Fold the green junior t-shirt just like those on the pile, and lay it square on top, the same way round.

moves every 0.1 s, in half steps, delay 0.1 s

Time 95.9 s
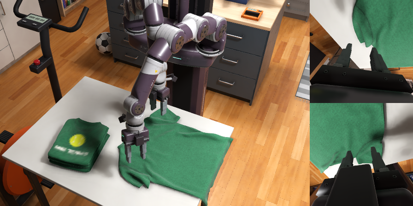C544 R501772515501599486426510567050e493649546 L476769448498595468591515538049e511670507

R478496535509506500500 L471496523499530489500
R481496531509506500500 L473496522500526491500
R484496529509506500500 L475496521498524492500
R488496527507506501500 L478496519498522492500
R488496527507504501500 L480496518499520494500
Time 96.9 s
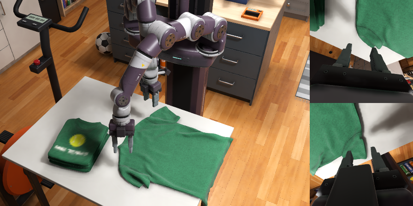C544 R493770529501600499433501574050e488646547 L464768457498594466600501497049e504670514

R499500503
L501498502
hold
R501498502
hold
R503498501
hold
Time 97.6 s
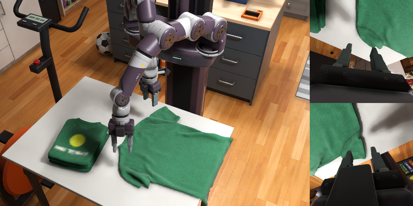C544 R492770529500600500433500574050e488646547 L463768457498594466600500495049e504670514

R503498501 L503498501
hold
hold
hold
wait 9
R500512500e489532550 L500512504e498502501
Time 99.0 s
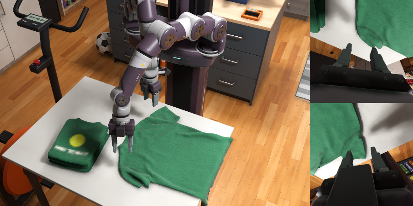C544 R493770529500600500433500574050e489646548 L463768457498594466600500495049e504670514

R502526499 L499526503e491522496
R501548506 L497542504
R501562513 L497550504500498500500
R501558506 L497544504
R503552501 L498524501
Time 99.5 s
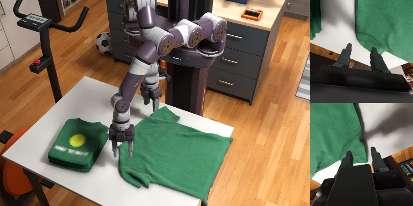C544 R493780529500600500433500574050e488655551 L463777457499594466600500496049e502677512

R503532501
hold
L502496503
R499498503
hold
